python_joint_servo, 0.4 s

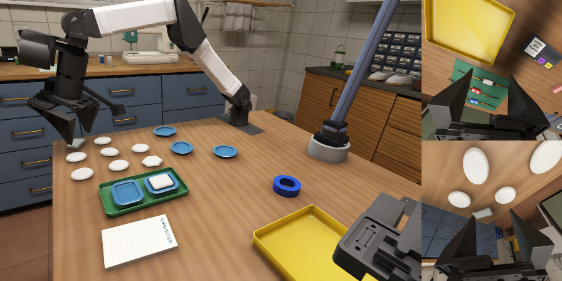R joints -6 46 55 63 101 38, 554 -356 50, 25 -22 -94, 71 71 2, 72. L joints -1 26 72 83 87 4, 398 294 121, -3 -5 -100, -9 100 -5, 75. Camera 646 284 326, -56 -70 -44, -80 60 6
right.servo_j([-0.100, 0.808, 0.965, 1.092, 1.766, 0.663])
right.gripper.move(0.072)
left.servo_j([-0.016, 0.461, 1.260, 1.448, 1.523, 0.070])
left.gripper.move(0.075)

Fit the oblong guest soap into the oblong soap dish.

right.servo_j([-0.168, 0.799, 1.028, 0.971, 1.752, 0.464])
